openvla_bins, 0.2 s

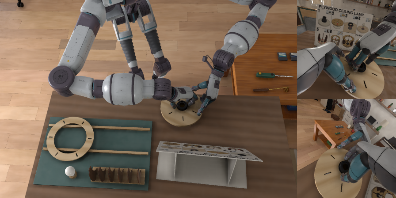R 170 23 1498, 4 52 85, 95 -29 13, 57, tips 21 19 153, 34 97 155, 9 97 154. L 243 12 1509, -60 51 62, -20 -84 51, 85, tips 22 13 152, 22 -130 153, 8 -54 93. Base. Camera 1394, -4 -51 -86

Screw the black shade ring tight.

128 128 128 126 96 75 123 128 128 128 128 128 128 128 128 128 128 128 128 128 128 128 182 128 128 128 128 128 128 128 128 128 128 128 128
